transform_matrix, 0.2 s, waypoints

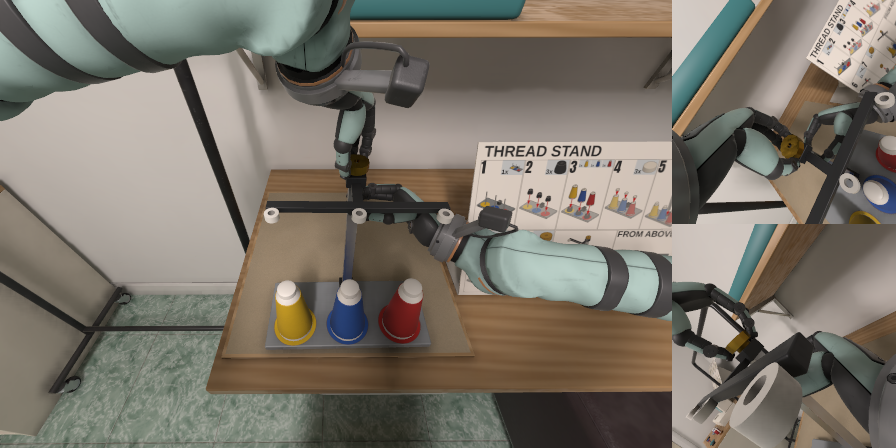R 487 -28 1033, -7 100 5, 100 7 0, 11, tips 14 26 105, 18 49 105, 4 50 105. L 485 -20 1099, 0 0 -100, -92 38 0, 19, tips 11 -24 104, 21 -59 106, 5 -53 104. Base. Head 0 31. Camera 208 -1 1274, 71 0 -71, 0 -100 0
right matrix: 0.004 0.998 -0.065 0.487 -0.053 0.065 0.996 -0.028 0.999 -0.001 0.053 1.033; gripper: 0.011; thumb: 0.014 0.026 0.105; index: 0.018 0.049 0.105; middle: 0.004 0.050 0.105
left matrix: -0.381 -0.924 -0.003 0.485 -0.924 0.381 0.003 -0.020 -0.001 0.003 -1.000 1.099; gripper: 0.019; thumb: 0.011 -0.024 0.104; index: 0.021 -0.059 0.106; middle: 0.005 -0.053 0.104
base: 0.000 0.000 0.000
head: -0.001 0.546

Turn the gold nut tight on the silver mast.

right matrix: 0.005 0.998 -0.066 0.487 -0.054 0.066 0.996 -0.026 0.999 -0.001 0.054 1.033; gripper: 0.000; thumb: 0.015 0.044 0.098; index: 0.017 0.038 0.101; middle: 0.004 0.047 0.104
left matrix: -0.752 -0.660 -0.001 0.485 -0.660 0.751 0.003 -0.021 -0.001 0.003 -1.000 1.099; gripper: 0.004; thumb: 0.013 -0.041 0.099; index: 0.018 -0.041 0.101; middle: 0.005 -0.048 0.103
base: 0.000 0.000 0.001
